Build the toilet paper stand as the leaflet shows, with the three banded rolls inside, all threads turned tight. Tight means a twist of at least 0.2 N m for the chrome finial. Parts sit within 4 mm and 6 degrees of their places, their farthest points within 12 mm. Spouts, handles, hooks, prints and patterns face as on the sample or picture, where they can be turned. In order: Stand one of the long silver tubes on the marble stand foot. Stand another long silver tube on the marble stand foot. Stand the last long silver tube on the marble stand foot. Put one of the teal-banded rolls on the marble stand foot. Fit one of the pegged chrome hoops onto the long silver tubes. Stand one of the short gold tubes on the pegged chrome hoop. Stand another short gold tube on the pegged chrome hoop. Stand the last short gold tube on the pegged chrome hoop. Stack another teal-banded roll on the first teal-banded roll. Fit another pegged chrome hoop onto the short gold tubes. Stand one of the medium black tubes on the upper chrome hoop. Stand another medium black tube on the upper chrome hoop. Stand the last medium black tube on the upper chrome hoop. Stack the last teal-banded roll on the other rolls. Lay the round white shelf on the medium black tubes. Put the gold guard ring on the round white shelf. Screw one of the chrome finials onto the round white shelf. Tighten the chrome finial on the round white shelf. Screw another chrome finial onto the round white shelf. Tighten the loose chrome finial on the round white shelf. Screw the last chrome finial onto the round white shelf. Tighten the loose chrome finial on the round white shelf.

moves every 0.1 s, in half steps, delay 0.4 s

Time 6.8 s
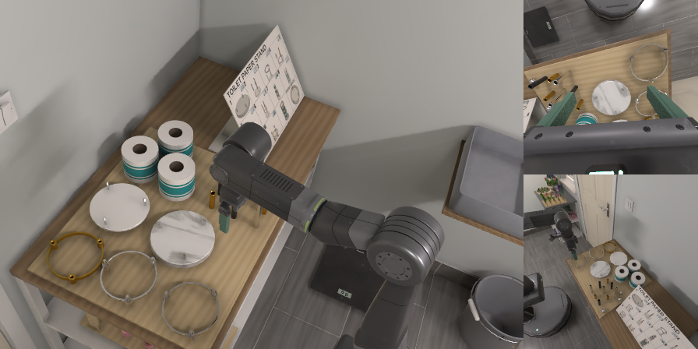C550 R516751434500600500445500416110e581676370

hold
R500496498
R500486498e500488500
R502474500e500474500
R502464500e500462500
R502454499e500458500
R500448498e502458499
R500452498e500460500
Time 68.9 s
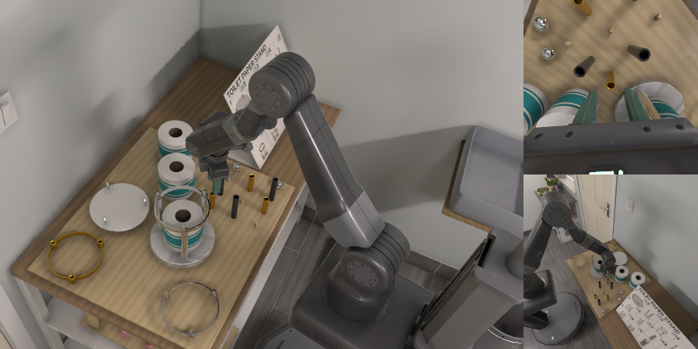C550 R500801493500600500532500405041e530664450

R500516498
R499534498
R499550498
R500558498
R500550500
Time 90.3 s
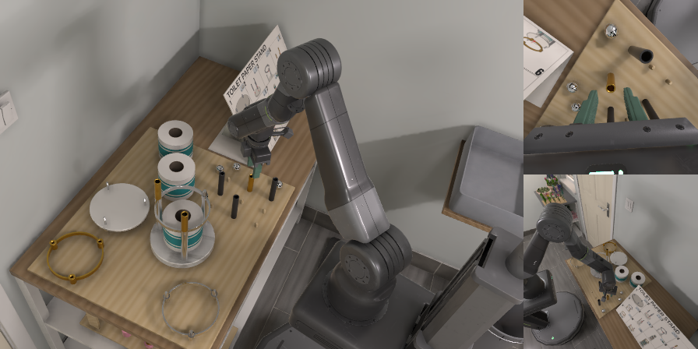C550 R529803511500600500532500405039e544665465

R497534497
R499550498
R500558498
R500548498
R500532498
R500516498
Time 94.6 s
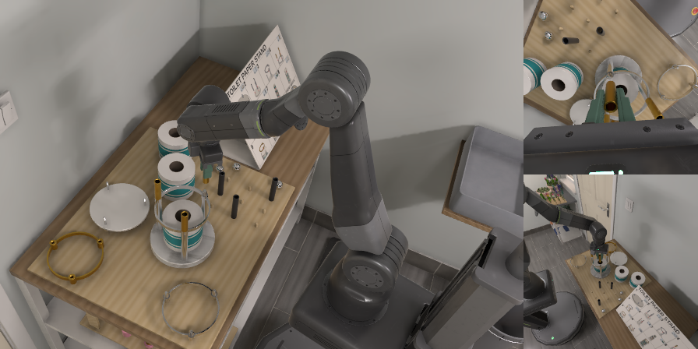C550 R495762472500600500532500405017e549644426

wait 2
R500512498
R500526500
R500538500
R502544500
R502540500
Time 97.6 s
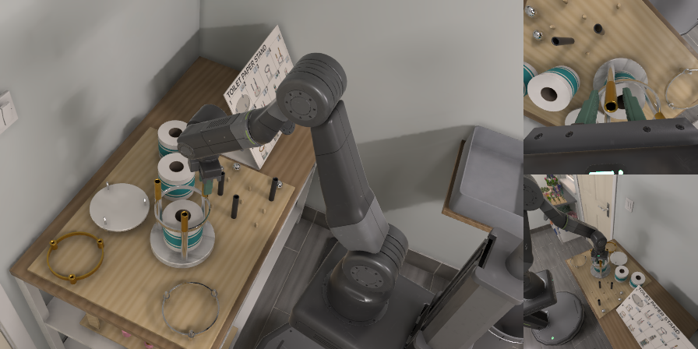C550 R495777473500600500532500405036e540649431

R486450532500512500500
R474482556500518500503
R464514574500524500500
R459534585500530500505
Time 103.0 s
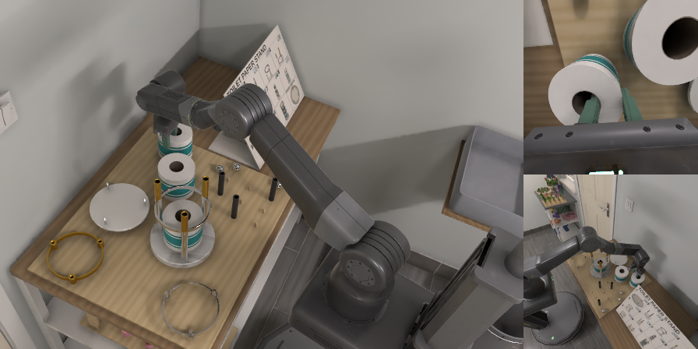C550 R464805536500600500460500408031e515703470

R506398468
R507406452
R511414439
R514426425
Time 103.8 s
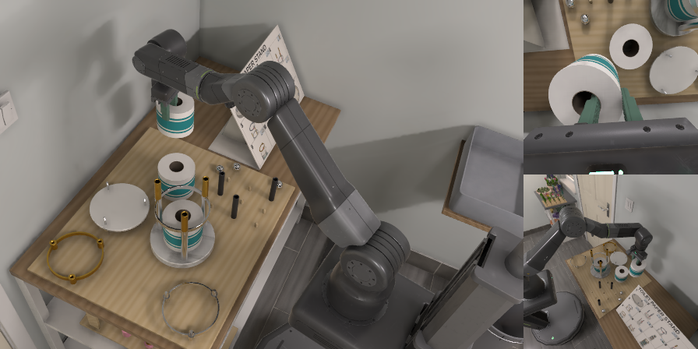C550 R466764525500600501460500408031e524676458

R516466401
R516468399
R518468399
R518466401
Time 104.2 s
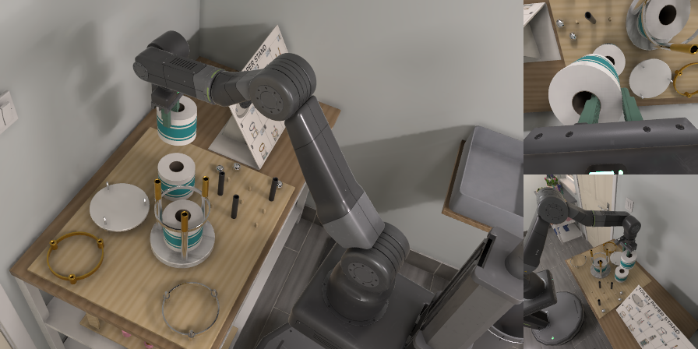C550 R469753506500600501460501408031e531660444

R518466401
R518468401
R517470403
R514484417
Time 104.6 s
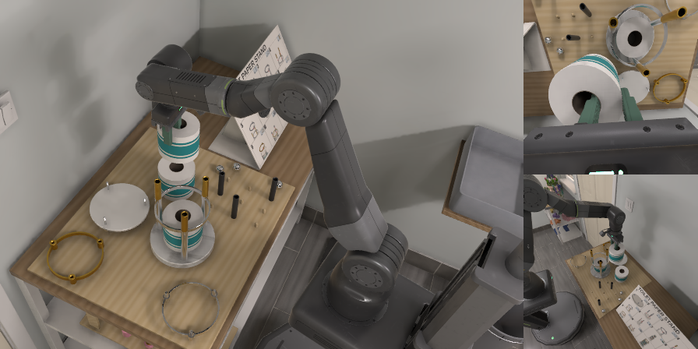C550 R472746484500600501460501408031e539650431

R512502435
R507520463
R504528484
R503518497
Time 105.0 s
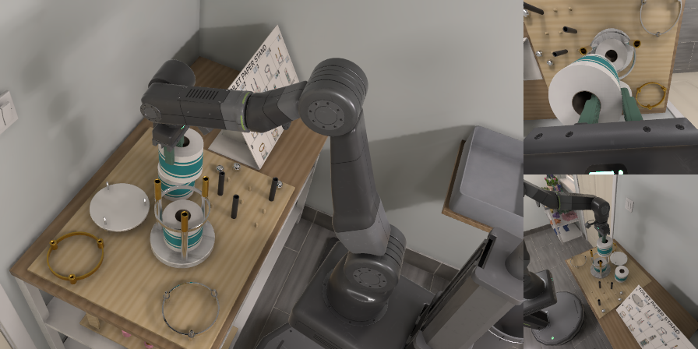C550 R476739462500600501460501408031e549642419

R502504499
hold
hold
hold
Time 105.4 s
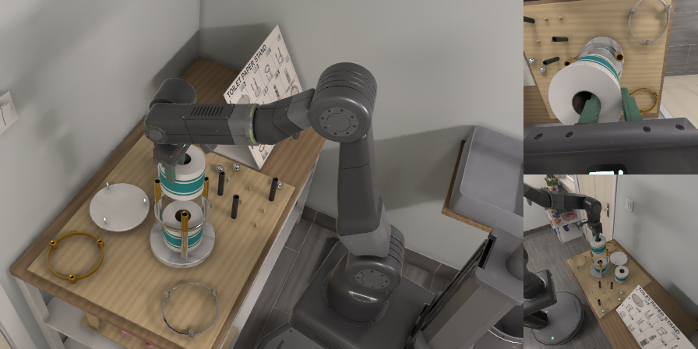C550 R477743452500600501460501408031e551641415

hold
R503498503
hold
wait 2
R502514500
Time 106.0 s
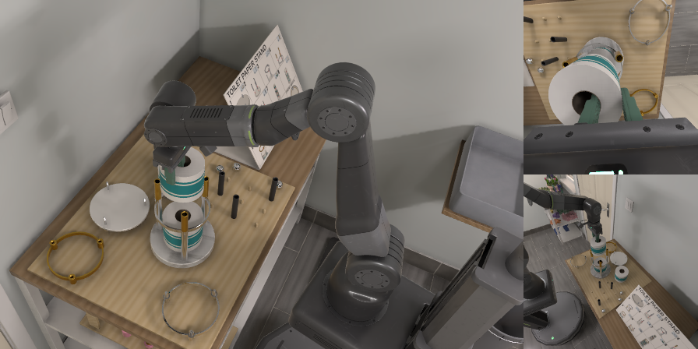C550 R477743452500600501460501408031e550641415

R503532503
R503554503
R502570500
R502580500
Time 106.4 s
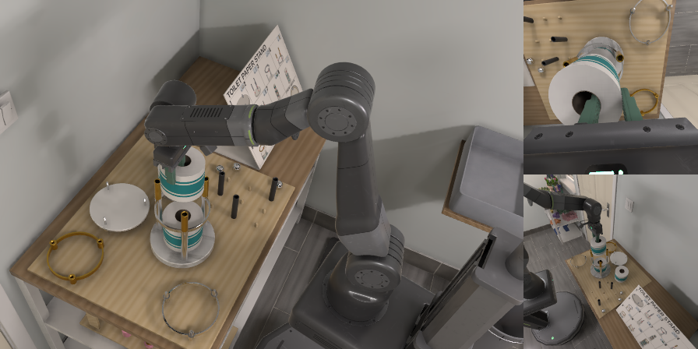C550 R477744453500600500460501408031e550641415

R502580500
R502574499
R502564499
R502546499
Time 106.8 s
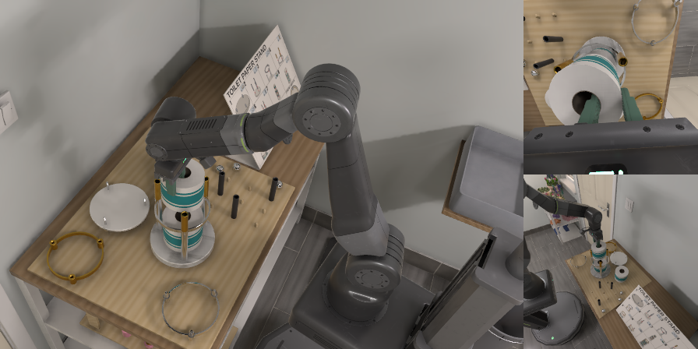C550 R477755453500600500460500408031e545644417

R502528500
R502518500
R502516500
R502510499
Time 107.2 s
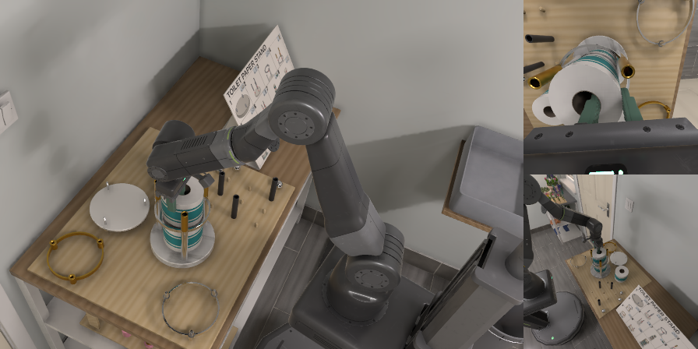C550 R477772453500600500460501408031e536649420

hold
hold
hold
R502500500500500500515
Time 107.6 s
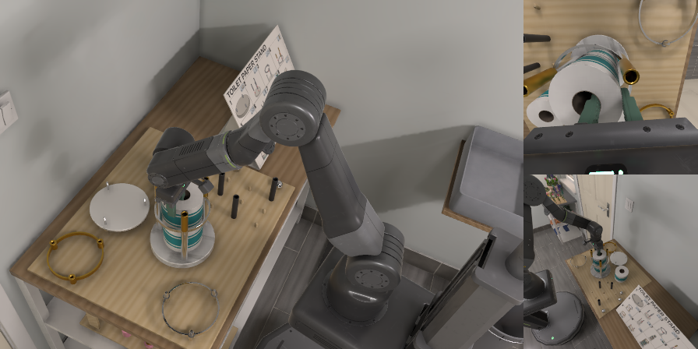C550 R477778453500600500460500408031e532652421

hold
hold
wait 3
R502488499
R502474500
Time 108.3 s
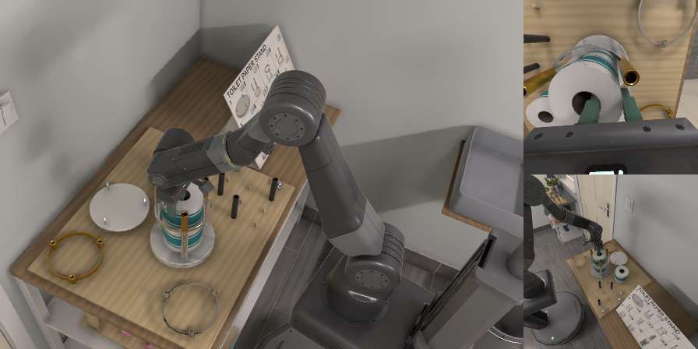C550 R477778453500600500460500408038e532652421

R502456500
R502436499500500500497
R503428488500502500492
R503436472500506500500
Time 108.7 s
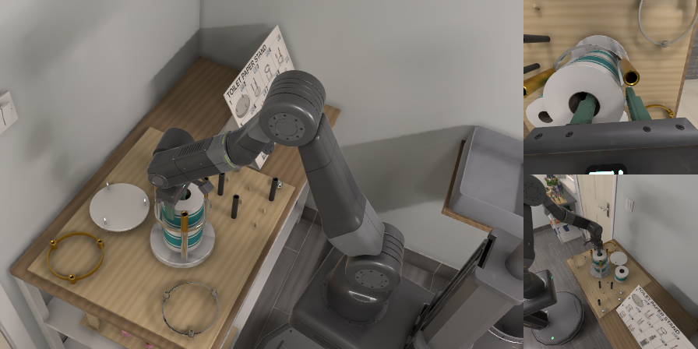C550 R477777453500600500460500408046e532651421

R502460449500514500489
R500488424500520500500
R500508407498524500496
R501516402498526501500
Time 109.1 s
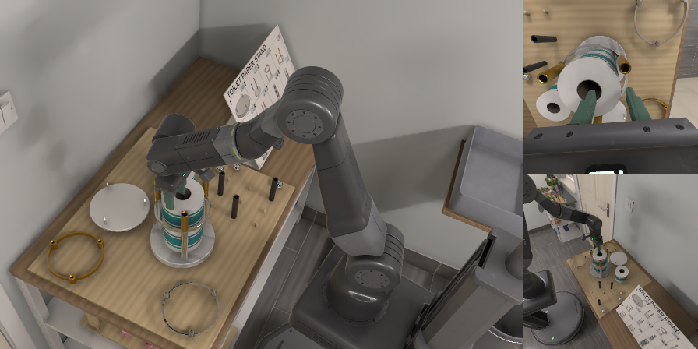C550 R477765452500600500460500408046e540647418

R501520402500526502500
R501520402500526500500
R501526403498526500495
R502534406498526500500
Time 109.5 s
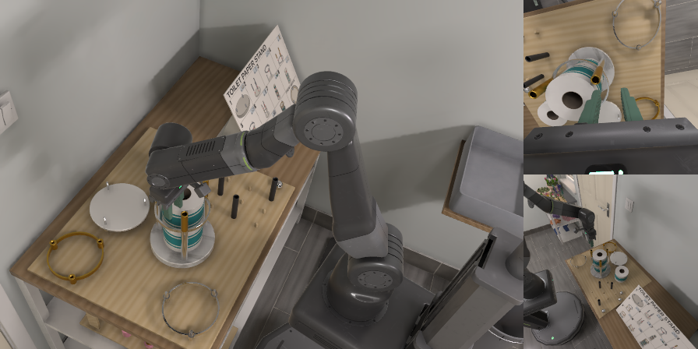C550 R477761440500600501450501414030e544644411

R502546414500524500500
R502560424500520502500
R500576440498516501497
R500588457498512501500
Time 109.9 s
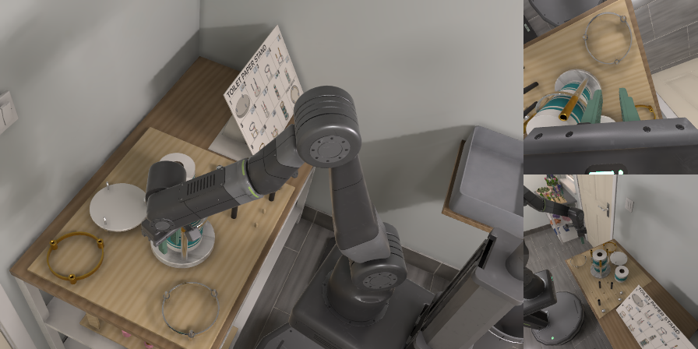C550 R477766415500600500432500427026e543644402

R502592474
R503588488500502500500
R502572499500502500500
R502550500
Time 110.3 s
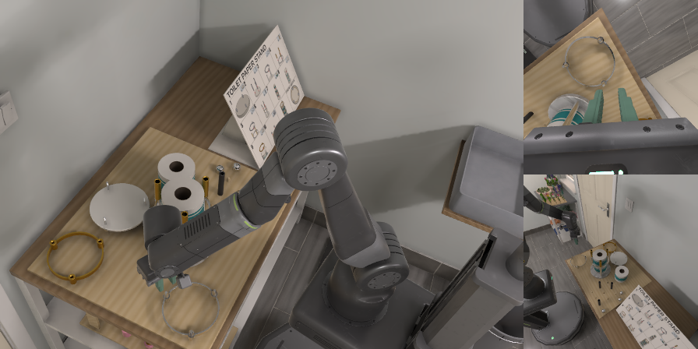C550 R477777400500600501422500438022e535649393

R502528500
hold
hold
hold
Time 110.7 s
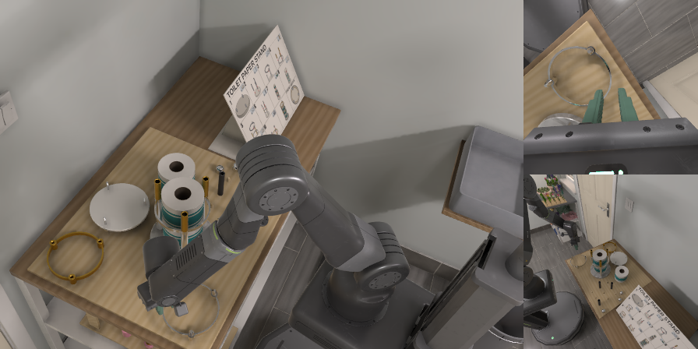C550 R477799395500600501419501441023e522659388

hold
R501512502
R501530504
R501550504
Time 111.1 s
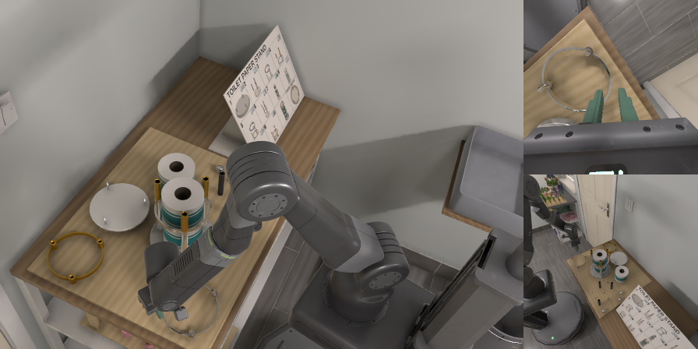C550 R477802395500600500419500442023e519662387

R503564505
R503564505
R501556502
R502542500
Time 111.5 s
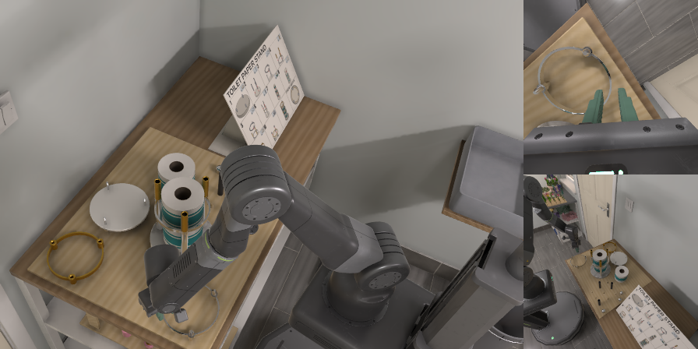C550 R477807395500600500419500442023e517664387

R502528500
R502512500
hold
hold
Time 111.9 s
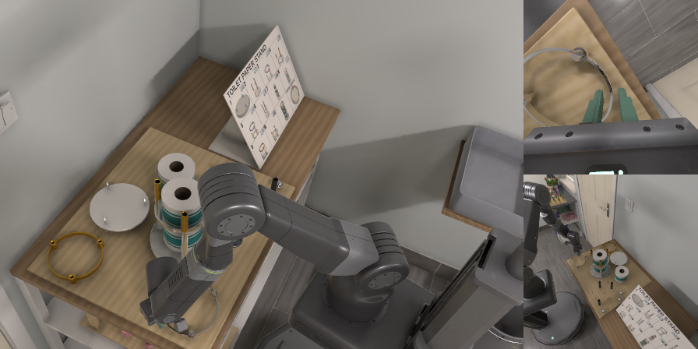C550 R477819396500600500419500442023e508674386

R502498500500500500478
hold
hold
hold
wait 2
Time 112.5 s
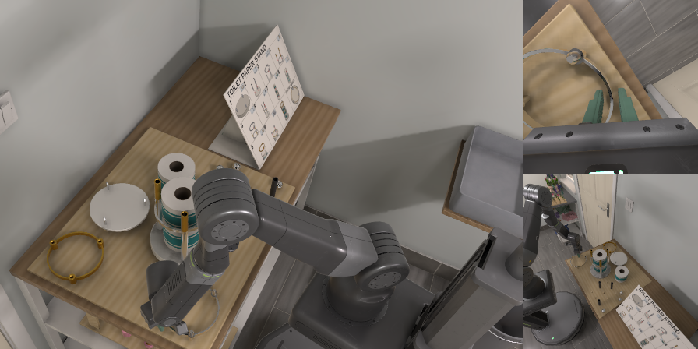C550 R477823396500600500419500442023e506677385

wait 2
R502482500
R502460500
R504432501
R502410500
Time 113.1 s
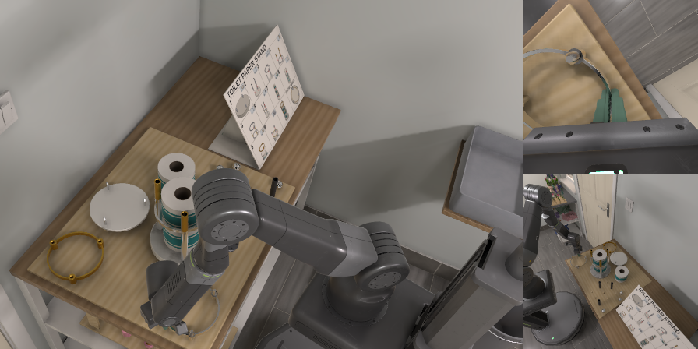C550 R477823396500600500419500442002e506677385

R502398500500500500500
R502392500
R504390501
R503390503
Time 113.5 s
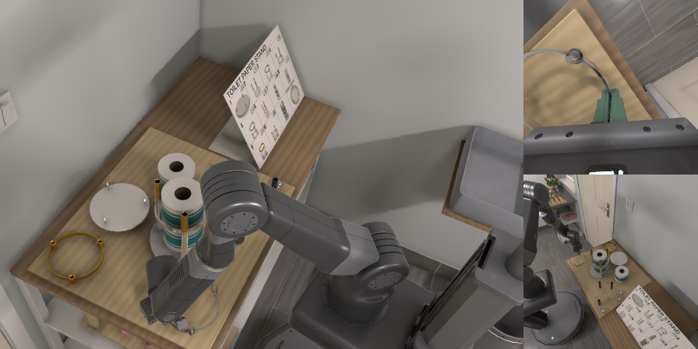C550 R477818396500600500419500442002e511671386

R499392512
R496396524
R496404542500498500500
R491414562
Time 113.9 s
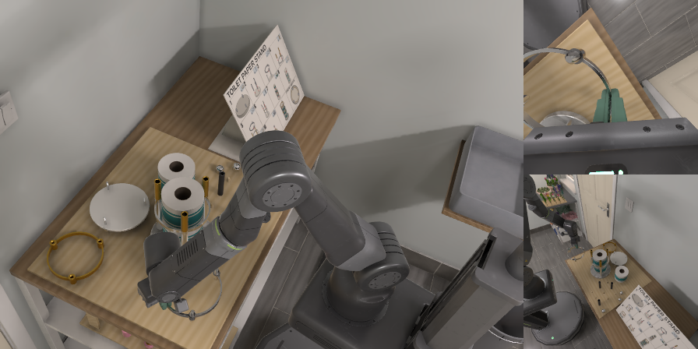C550 R477792396500600500419500442002e526655390

R489434582500498500500
R485454595500496498500
R483474603
R483488605502496500500
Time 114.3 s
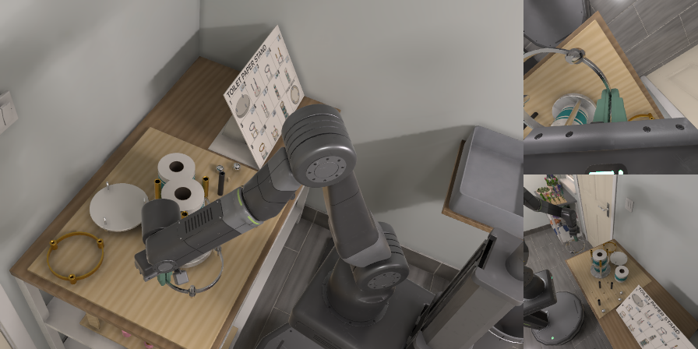C550 R476769401499600500419500441002e541645395

R484496601
R486498593502498500500
R491498570
R495498546500498500500
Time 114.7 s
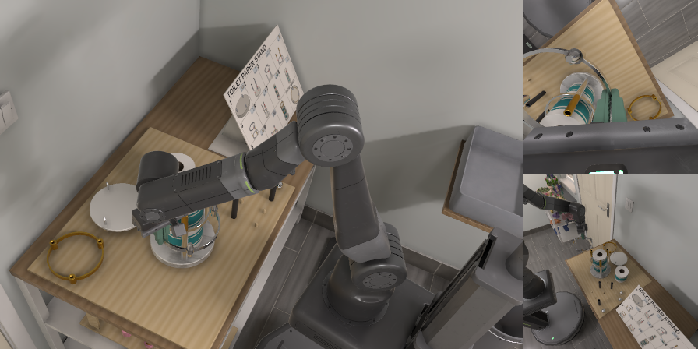C550 R472759421500600499421500439002e544643404

R499498522
hold
hold
hold
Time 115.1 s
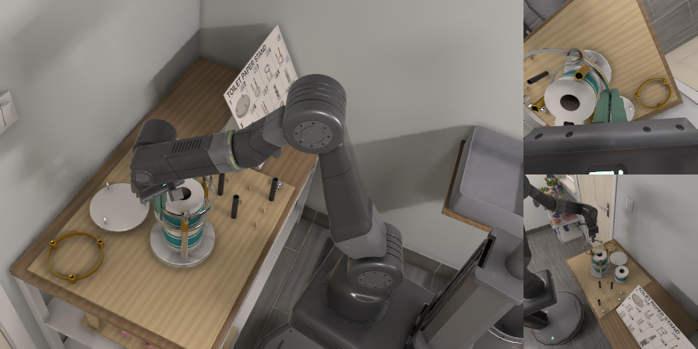C550 R469758440500600500422500438002e540646412

R499502514502500499500
R495506528
R494516532
R497522530502500500500
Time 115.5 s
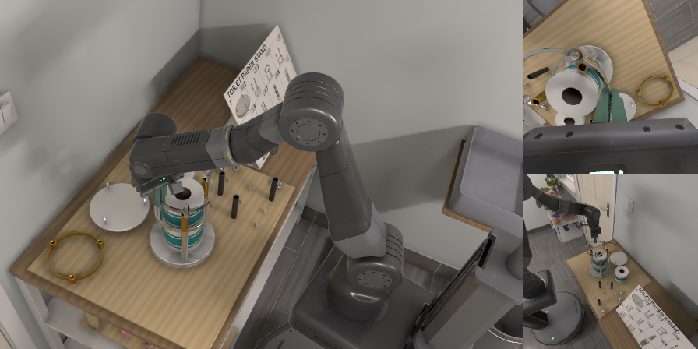C550 R468758443500600499422499437002e539647414

R500522518
R501518504
R502516499
R502516500
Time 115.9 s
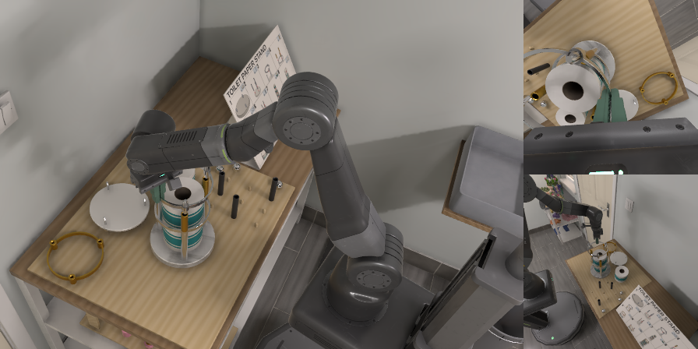C550 R467760448500600500422500437002e536648416

R502516500
R502518500
R502522499
R502524499
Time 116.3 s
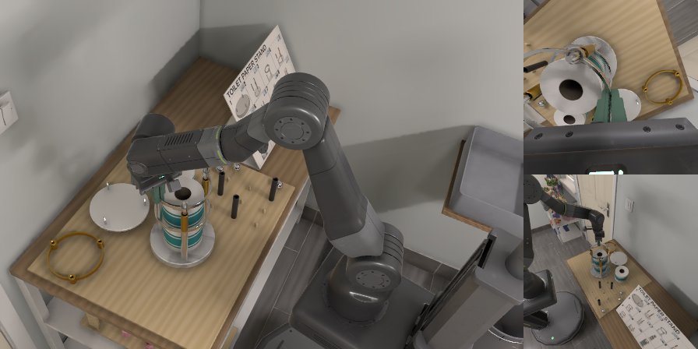C550 R467765450500600501422501437002e533650417

R504516501
hold
R504506499
hold
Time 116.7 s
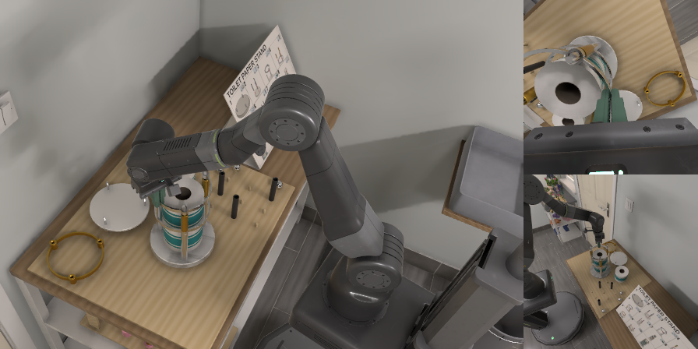C550 R467769450500600502422501437003e531652418

hold
R504502499
R504500499500500500510
R504498499
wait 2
R502498500
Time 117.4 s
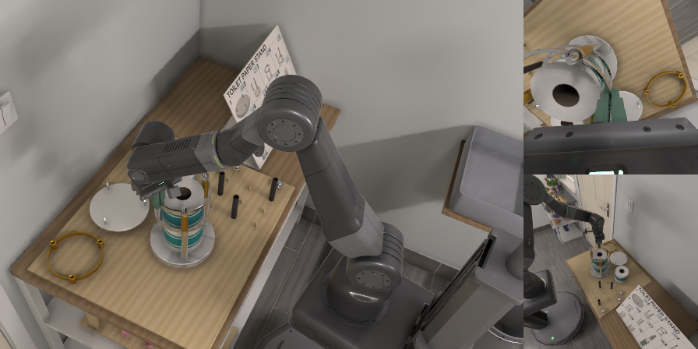C550 R467770450500600501422501437002e531652418

hold
R502496500
R502482500
R502466499500500500540
R504448499500500500540
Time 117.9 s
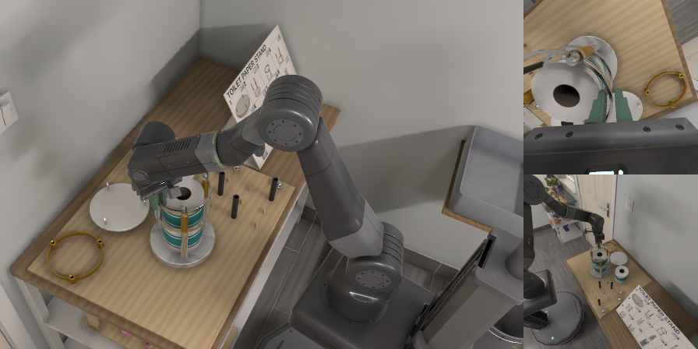C550 R467770450500600501422501437012e531652418

R503440503500498500540
R506456510500490500540
R510478519498482500540
R512492528498472500540
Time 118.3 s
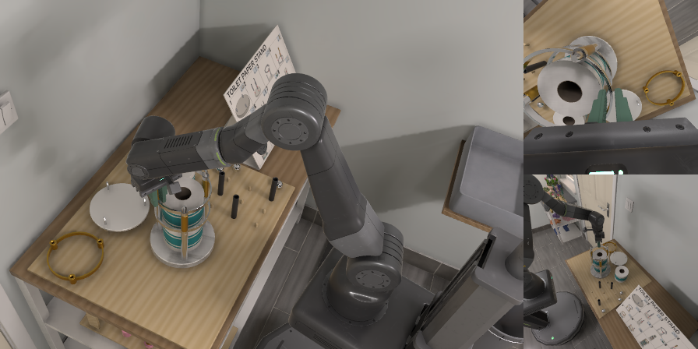C550 R467765450500600501422501437013e533651418

R515498530500466500527
R517500531500466500500
R517498533500466500500
R515500532500466500500
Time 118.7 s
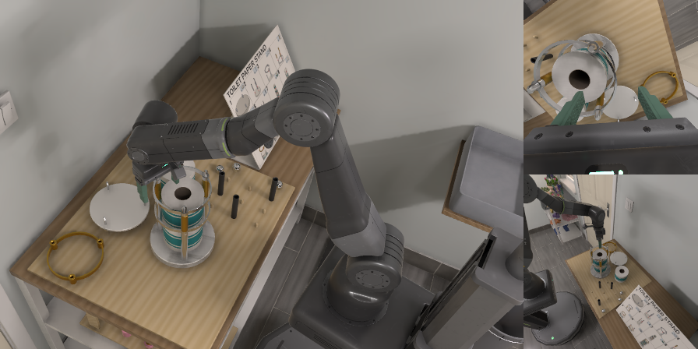C550 R468757453500600501429501429093e537648418

R514500528500470500500
R512500519500478500500
R507500512500486500500
R505510505
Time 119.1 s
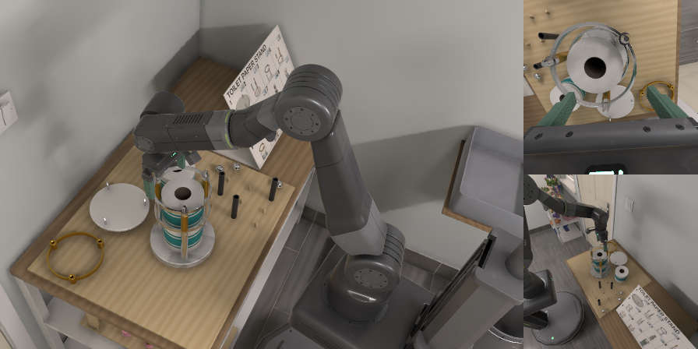C550 R471757460500600500450500413110e538648421

R504520501
R502528500
R502532500
R502528499
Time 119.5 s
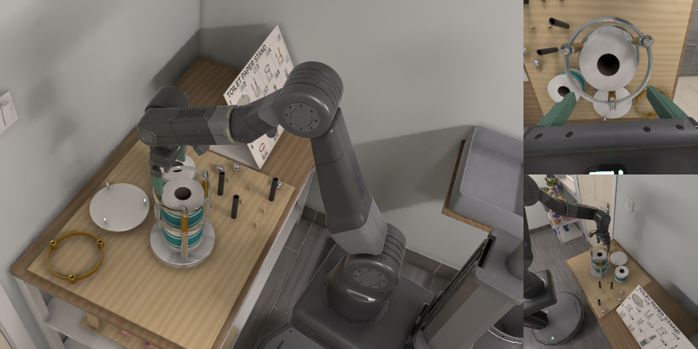C550 R473758464500600500464500407110e539648423

R502520499
R502516499
R502522499
hold
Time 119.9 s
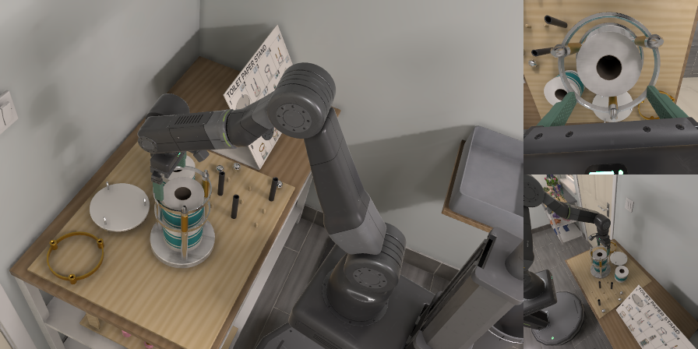C550 R473764465500600500464500407110e536650424

hold
R502522499
hold
hold
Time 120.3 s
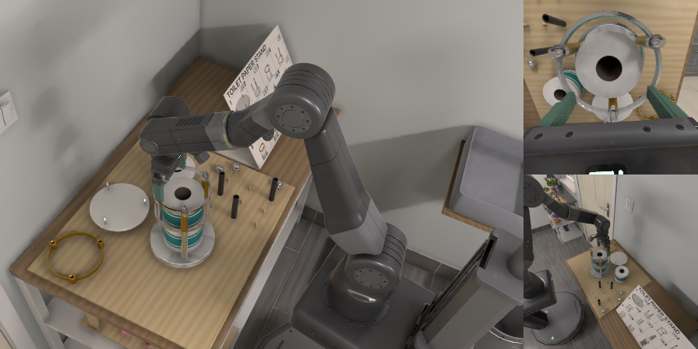C550 R473765465499600500464500407110e535650425

R502508499
R504490499499500498481
R512460503
R525434508500500500466
R551440520
R576462533500498500484
R589480540
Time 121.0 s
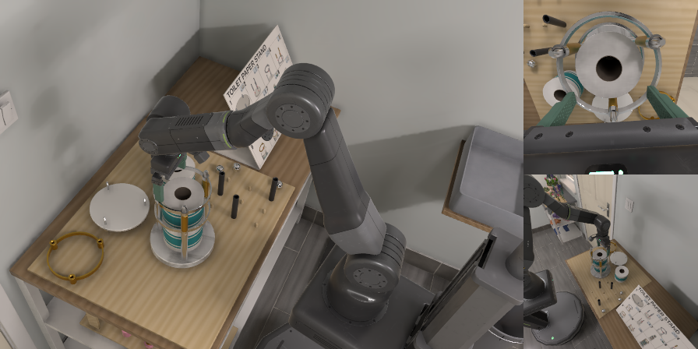C550 R473765465500600500464500407110e536650424

R593490541500500500489
R595498541
R595508541502500500491
R588530538
